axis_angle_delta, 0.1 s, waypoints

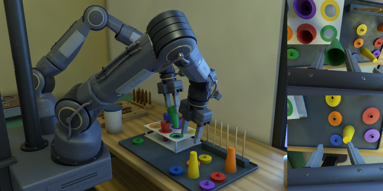R 431 -265 953, 0 23 -97, 0 -97 -23, 53. L 520 -75 978, 0 -23 -97, 0 -97 23, 41. Base. Camera -244 -947 1380, 55 78 -28, 81 -58 -4

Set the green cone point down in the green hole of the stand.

right position: -0.3 -1.5 -1.2; rotation: -1.00 -0.01 0.00 9.1
left position: 1.0 -0.4 -0.9; rotation: 1.00 -0.02 -0.01 8.9; gripper: 3.9
base: 0.0 0.0 0.0
